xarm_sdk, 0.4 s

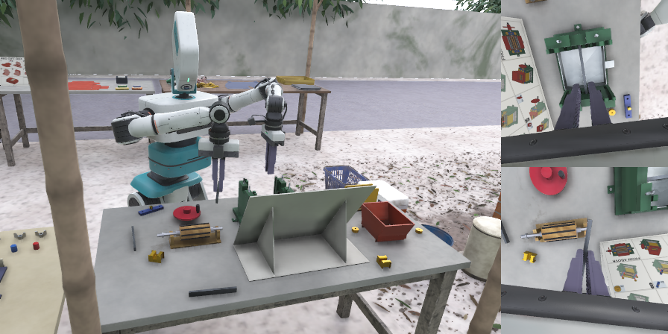R 520 -221 219, 0 0 -100, 73 68 0, 7. L 527 48 213, -1 0 -100, -85 52 1, 16. Base. Camera 1315 -998 748, -60 71 -37, 75 66 5
right.set_servo_cartesian([519.7, -221.1, 218.8, 180.0, 0.1, 132.9])
right.set_gripper_position(46)
left.set_servo_cartesian([527.5, 48.5, 212.6, 179.7, -0.1, -121.5])
left.set_gripper_position(105)
base.move(0.0, 0.0, 0.0)

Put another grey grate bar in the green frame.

right.set_servo_cartesian([519.8, -219.5, 219.5, 180.0, 0.2, 132.9])
right.set_gripper_position(1)
left.set_servo_cartesian([527.3, 49.2, 212.4, 179.7, -0.2, -121.5])
base.move(0.0, 0.0, 7.1)
